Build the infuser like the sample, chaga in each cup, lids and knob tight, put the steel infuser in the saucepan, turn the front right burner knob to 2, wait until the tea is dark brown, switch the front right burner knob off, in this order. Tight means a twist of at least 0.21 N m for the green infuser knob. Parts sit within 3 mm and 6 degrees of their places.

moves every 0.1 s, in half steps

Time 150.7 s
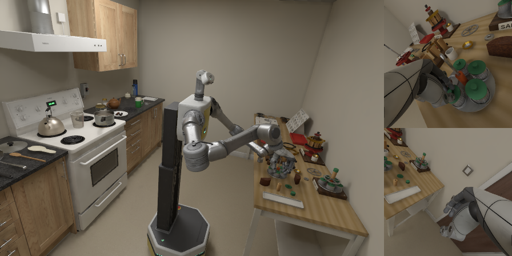C522 R623633464500600500600500502033t515526634i525575635m507575635r489543571e516608439 L689718617503600503429504430008t516463634i526440636m507437635r489453560e614669669

Lt500500499i500498500m500499500
Lt500501500m500498500
L499498502t499505500i500494500m500495500
L499492502t498509500i500490500m500491500r500502505
L499464502t498512500i499488500m500490500r500503507
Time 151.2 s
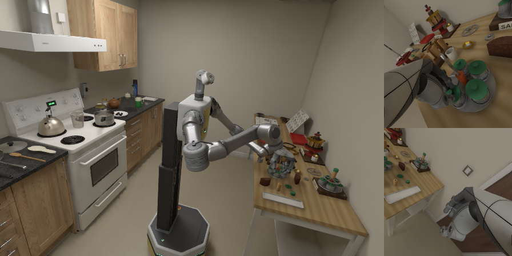C522 R623633464500600500600500502033t515526634i525575635m507575635r489543571e516607439 L689717617503600503429504430019t516468634i526433636m507432635r489454562e614669669

L499432502t499507500r500503507e519476507
L499404498498508501500t500502500r500501506e527464513
L502392491498518501500e528458513
L510408470501536502500
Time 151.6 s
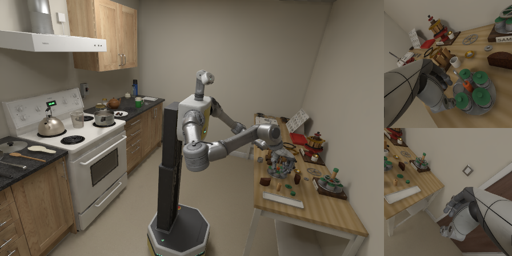C522 R623633464500600500600500502033t515526634i525575635m507575635r489543571e516607439 L689702617503600502426504433033t515474634i525425636m507425635r489457570e619663672

L520436445501552502500r500500501
L525484427501560502500
L529526419499562502500
L529552419498562501500
